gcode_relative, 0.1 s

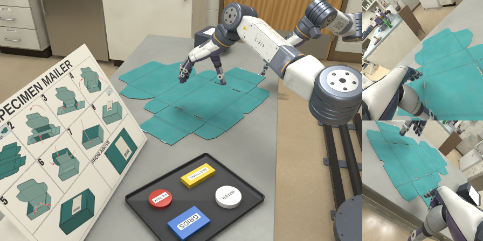R 536 77 841, -9 -4 -100, 94 32 -10, 72, tips 15 -12 123, 15 105 124, 6 44 75, -10 40 66, -21 39 60. L 694 327 884, -6 -2 -100, -98 -19 6, 96, tips 15 12 123, 21 -106 124, 4 -106 125, -13 -107 122, -28 -104 102. Base. Camera 255 1147 1374, 44 -69 -57, -84 -54 0

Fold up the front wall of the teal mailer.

T1 G91 G1 X0.0 Y0.0 Z0.0 A0.0 B0.0 C0.0 S71.6
T2 G91 G1 X10.4 Y18.4 Z-6.1 A0.0 B0.4 C1.5 S96.0
